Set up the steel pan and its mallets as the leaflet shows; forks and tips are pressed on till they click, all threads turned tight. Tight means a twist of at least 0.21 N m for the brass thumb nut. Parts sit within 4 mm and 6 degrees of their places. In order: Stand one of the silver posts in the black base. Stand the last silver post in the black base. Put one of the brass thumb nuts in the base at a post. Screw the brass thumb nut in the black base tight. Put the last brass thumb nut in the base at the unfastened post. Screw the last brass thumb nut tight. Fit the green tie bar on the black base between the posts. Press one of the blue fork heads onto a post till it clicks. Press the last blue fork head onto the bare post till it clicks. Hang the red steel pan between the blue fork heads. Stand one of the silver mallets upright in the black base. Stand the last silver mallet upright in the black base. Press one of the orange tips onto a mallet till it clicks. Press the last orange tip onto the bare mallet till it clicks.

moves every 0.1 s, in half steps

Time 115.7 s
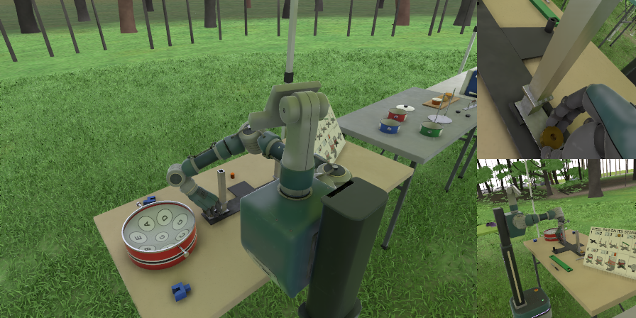C531 R467697474506598516593500464022t515528624i524564626m506565625r490541565l479539558e511618481

R499500496500520500500t504531488r500500497
R499500496500540500500t504531488i498484494m500486494r500500497l501501498e503512503
R499500496500550500500l501501498
R497500495500554500500t507531488r500500497l501501498
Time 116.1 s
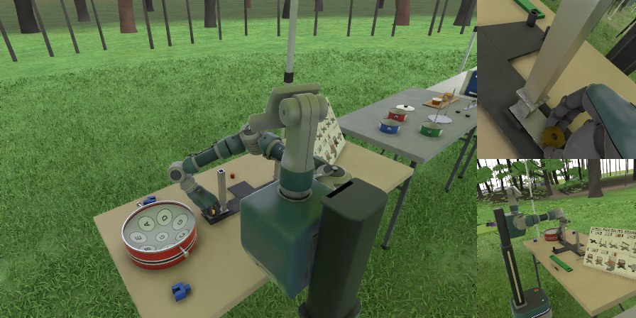C531 R467697475510598515583500444021t510529624i525563625m507566625r490541561l479540555e513619482

R497500495500556500500e517512513
R497500495500556500500t512530488i496486495m498483493r500501497l500500498
R497500495500556500500
R498500493500556500500t518529489m498481492r500501497l500500498e527506517
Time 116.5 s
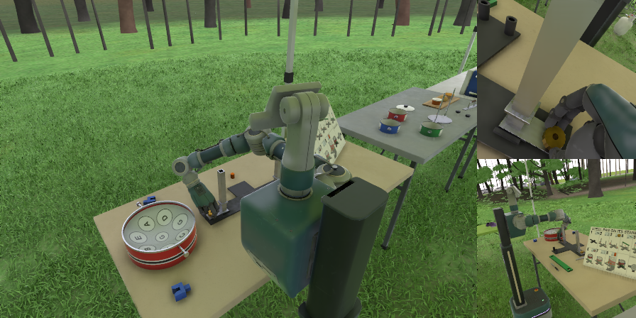C531 R467697475515598510555500417019t505531623i525563625m506566625r490541558l479541553e517621485

R499500498500556500500
R500500498500552500500t520530488i496484494m500485493r499501498l500501499
R500500498500536502500
Rt521530488r499501499l500501499
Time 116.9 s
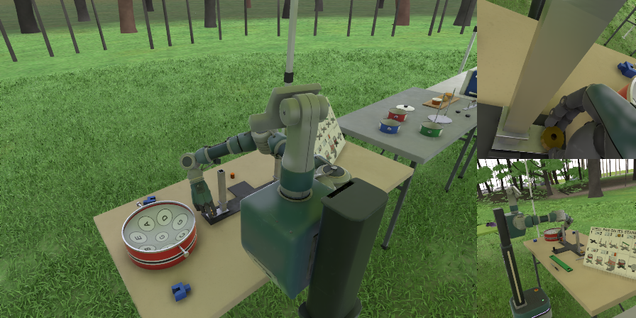C531 R467697475517599504525500403019t506530623i525563625m507565625r490542556l478541551e523622488

hold
Rt520531487i495482493
Rt515524492i496486495m499490496
Rt506508499i499495499m499497499
R504498499t500499500i501500500m500501500
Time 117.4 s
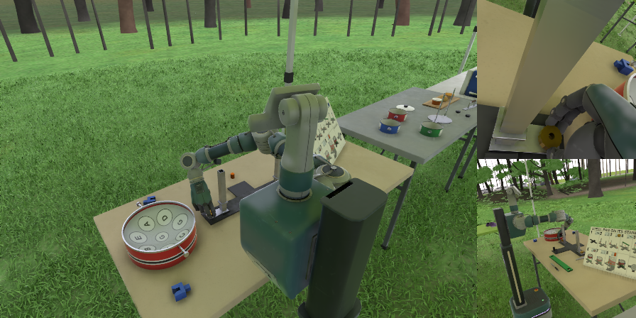C531 R467697474516599504523500403020t507529623i525564626m506564625r489542556l478542551e524622488

Rt500499500i501501500m500502500
R504498499t501499500i500502500m501502500
R502494499t502498500i500502500m501502500
R502490499t503494500i500505500m500505500r500499502l500499501
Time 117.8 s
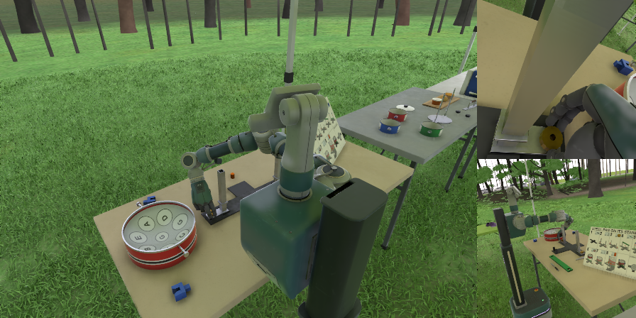C531 R467697475516599504523500403026t507526623i526566626m507567625r490542556l478542551e524622488

R502484499t506488500i499510500m500512500l501497503
R500474498t507484501i499515500m499518500r500498506l500499504
R499450498t505483501i499517500m499518501r500499504l500499503e500470500
R499426498t503486500i499515499m499514500l501499505e504458501
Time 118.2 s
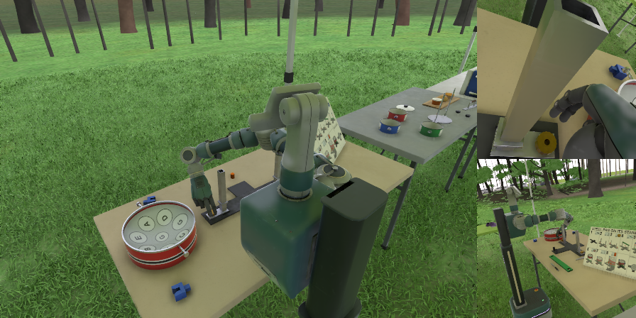C531 R467689475516599504523500403061t514509625i525584626m506586625r490540561l478540555e525618489

R500420498t501492500i499509500m500506500r500500502l501499504e506460501
R500434498l501500504e504468499
R500462498500500498500r500500502l500500502
Rr500500502
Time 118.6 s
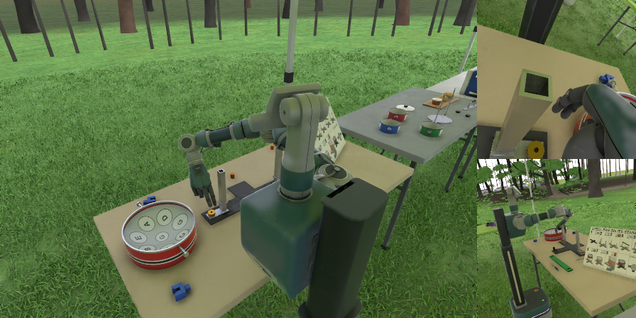C531 R467677475517599504523500403072t515503624i524590626m506590625r490540563l478539559e527611489

Rr500500502
Rr500500502
Rr500500502 B499501500
B493504500
B483510500
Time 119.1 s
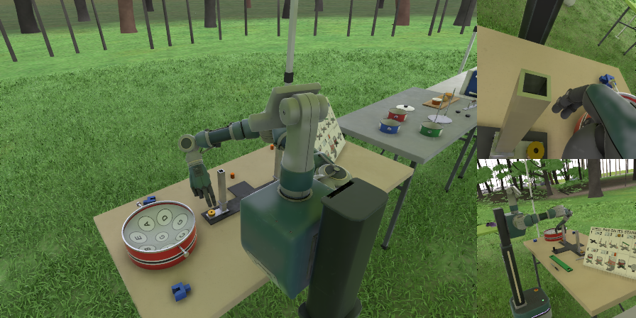C531 R467678474517598504523500403072t515503624i524590626m506590625r490540566l478539559e527611488

B470516501
B459522501
B450527501
B445530501
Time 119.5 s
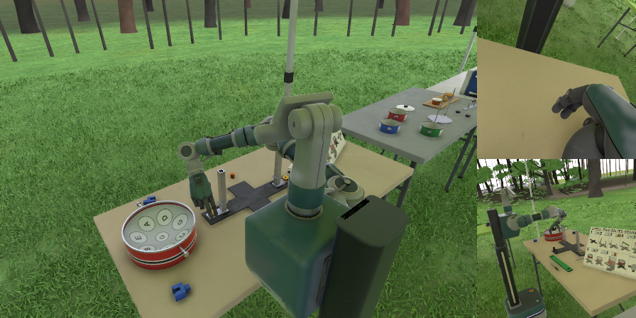C531 R470677456517598504523500403072t515503624i524590626m506590625r490540566l478539559e529610470

B444531501
B446530501
R500500502 B451527500
B459523500
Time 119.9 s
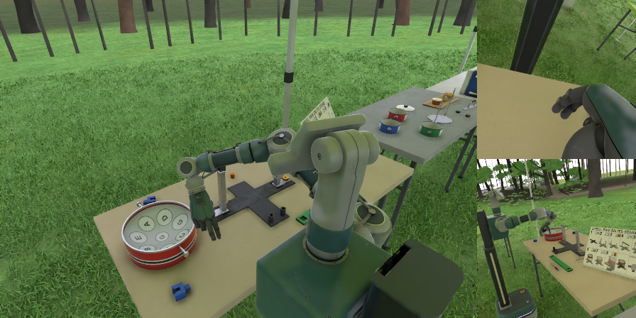C531 R474677430517598504524500403072t515503624i524590626m506590625r490540566l478539559e533611445

B469517501
B481510501
hold
hold
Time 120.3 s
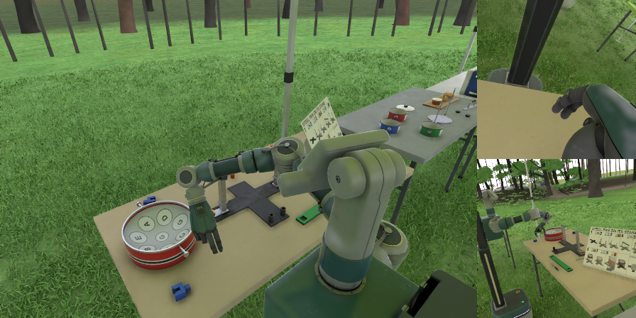C531 R476677419517598504524500403072t515503624i524590626m506590625r490540566l478539559e535611434

hold
hold
hold
hold
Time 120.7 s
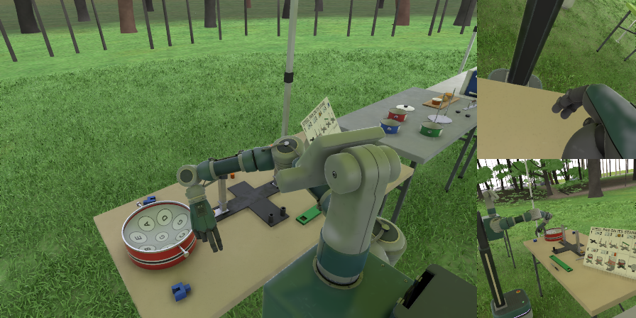C531 R476678420517598504524500403072t515503624i524590626m506590625r490540566l478539559e535611435

hold
hold
R506500501500504500500
R533500517500522502500
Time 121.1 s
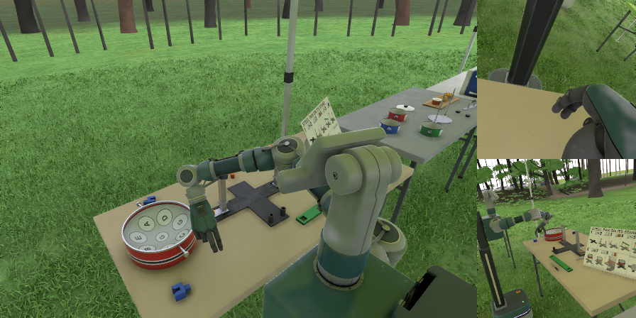C531 R476678420517598504523500403072t515503624i524590626m506590625r490540566l478539559e535611435

R563502537501542502500
R588504553501558504500e631494535
R597506557501564504500e644494526
R599506558501568504500e651500513
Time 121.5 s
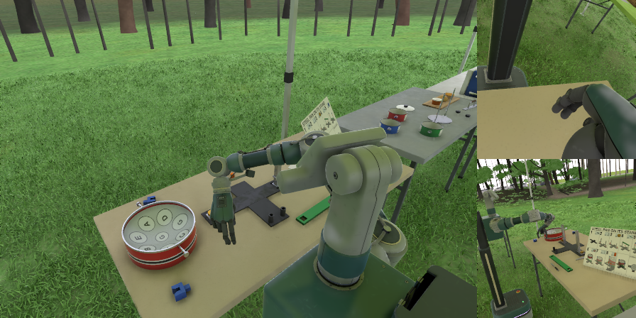C531 R492678430515599498486500401072t515503624i524590626m506590625r490540566l478539559e561610441

R599506558501568504500e651502499
R598504560501566504500
R599504558503566503500
R599506558503568503500
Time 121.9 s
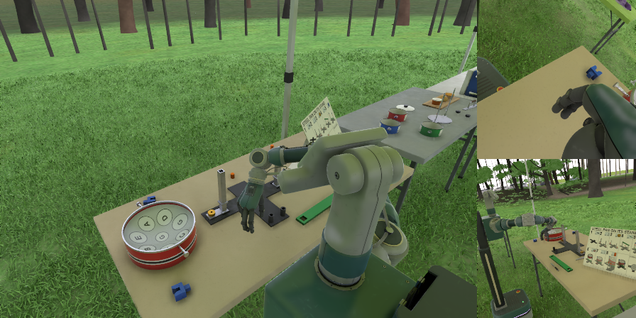C531 R513680443509599493441500419072t515503624i524590626m506590625r490540566l478539559e592611439

R599506558503568503500e625514453
R599504558504566501500
R597504557506566501500
R597506557506566501500
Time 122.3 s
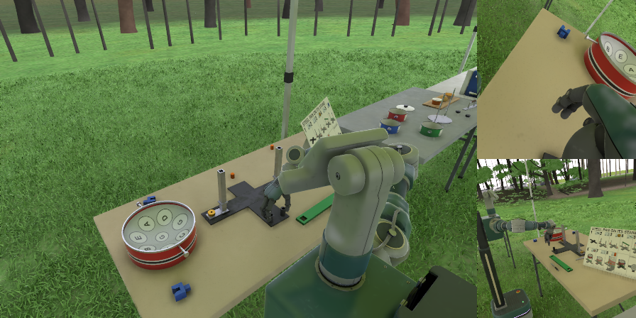C531 R534681455504600492410500457072t515503624i524590626m506590625r490540566l478539559e617615427

R598504560506566501500
R599504558504566499500
R597504557504568499500
R597504557507568498500
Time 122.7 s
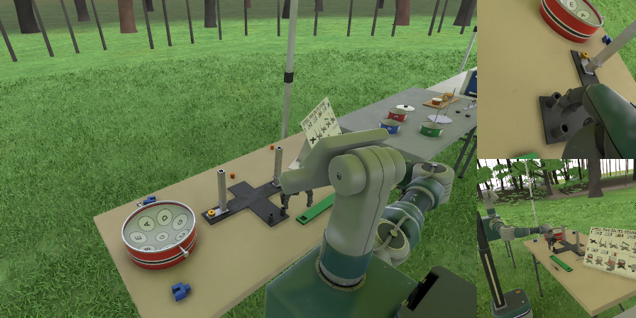C531 R555683468499600494400500505072t515503624i524590626m506590625r490540566l478539559e633623413

R597506557507566498500
R597506557505566497500
R595506557505566497500e524522461
R593506556505564497500
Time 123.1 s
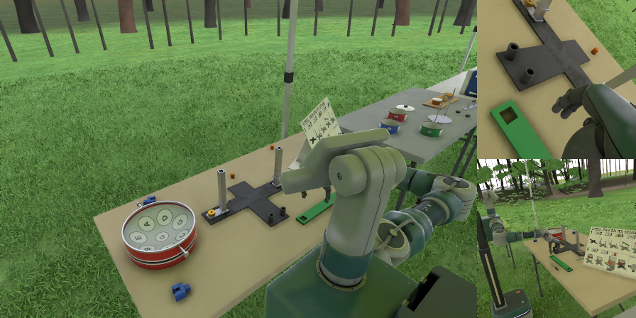C531 R576684481499600497414500551072t515503624i524590626m506590625r490540566l478539559e641627403

R586512553505560497500
R566524539503546497500
R542530523503530497500
R518522511503514497500
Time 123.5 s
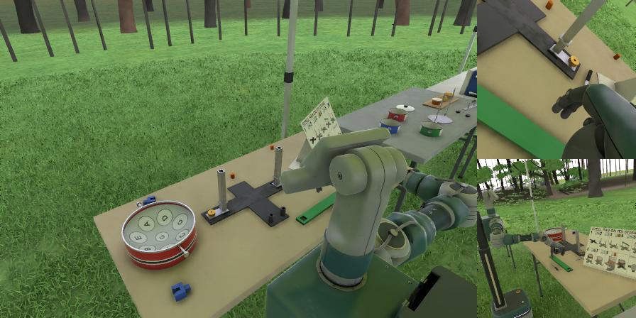C531 R590689490499600499436500577072t515503624i524590626m506590625r490540566l478539559e643628399

hold
hold
hold
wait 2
R497498497
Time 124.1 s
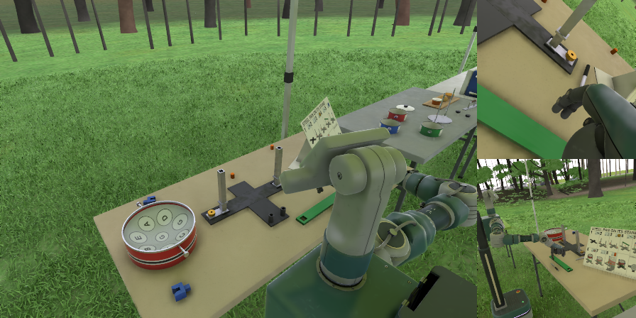C531 R591690490500600500438500578072t515503624i524590626m506590625r490540566l478539559e643628400

hold
R497498497
hold
R499498498
R499502498t500503500i500499500m500497500
R492518498500502502500t500505500i500497500m500495500
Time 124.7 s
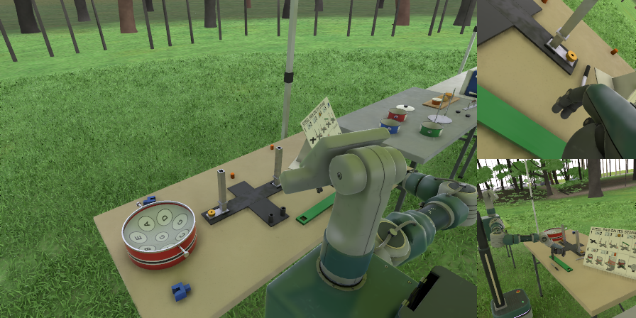C531 R591690490500600500438500578071t515504624i524590626m506590625r490540566l478539559e642628400

R486536499m500495500
R488544499t500505500i500497500m500495500
R494540499t500504500i500497500m500495500
R497530497t500504500i500497500m500495500
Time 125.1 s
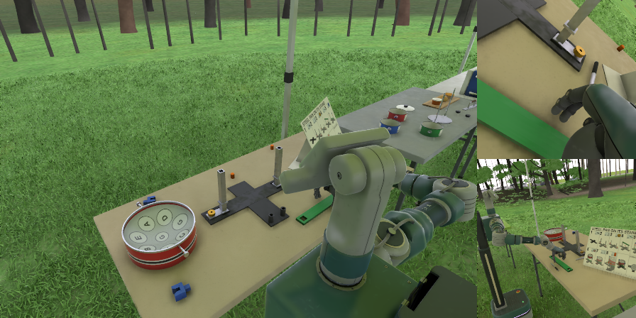C531 R589698491500600500438500579060t515510624i524586626m506583625r490540566l478539559e641627403

R499518496t500504500i500496500m500495500
R499508496t500504500m500495500
Rt500504500i500496500m500495500
Rt500504500i500496500m500495500
